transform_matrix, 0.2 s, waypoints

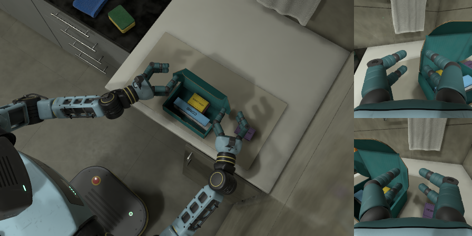R 624 -234 953, 86 51 -7, 51 -86 0, 36, tips 18 -33 131, 19 19 128, -19 20 128, -19 -32 131. L 596 20 953, 96 -27 -6, -27 -96 0, 35, tips 18 31 131, 19 -20 128, -19 -21 128, -19 31 131. Base. Camera 251 -322 2045, 22 19 -96, 67 -75 0
right matrix: 0.058 0.507 0.860 0.624 0.032 -0.862 0.506 -0.234 0.998 -0.002 -0.066 0.953; gripper: 0.036; thumb: 0.018 -0.033 0.131; index: 0.019 0.019 0.128; middle: -0.019 0.020 0.128; ring: -0.019 -0.032 0.131
left matrix: 0.057 -0.269 0.961 0.596 -0.016 -0.963 -0.269 0.020 0.998 0.000 -0.059 0.953; gripper: 0.035; thumb: 0.018 0.031 0.131; index: 0.019 -0.020 0.128; middle: -0.019 -0.021 0.128; ring: -0.019 0.031 0.131
base: 0.000 0.000 0.000

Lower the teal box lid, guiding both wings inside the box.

right matrix: 0.151 0.608 0.779 0.612 0.124 -0.794 0.596 -0.248 0.981 0.006 -0.196 0.955; gripper: 0.045; thumb: 0.018 -0.031 0.131; index: 0.019 0.030 0.131; middle: -0.019 0.030 0.131; ring: -0.019 -0.031 0.131
left matrix: 0.148 -0.377 0.914 0.578 -0.071 -0.926 -0.371 0.030 0.986 -0.010 -0.164 0.955; gripper: 0.045; index: 0.019 -0.029 0.131; middle: -0.019 -0.029 0.131
